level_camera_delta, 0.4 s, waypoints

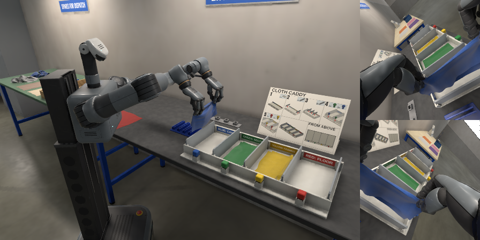R 71 484 1125, -1 100 -1, 80 0 -60, 0, tips 14 44 122, 24 54 126, 6 58 124, -13 50 121. L 179 483 1273, 0 100 0, -79 0 62, 0, tips 15 -41 122, 24 -53 126, 6 -58 123, -13 -48 121. Base. Camera 728, -2 43 90, 100 4 0

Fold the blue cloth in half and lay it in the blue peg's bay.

R500499502500500500500t508528485i498477489m500492496r500500500 L501500504500500500500t506470485i498524489m500507497r500500500 B500500481
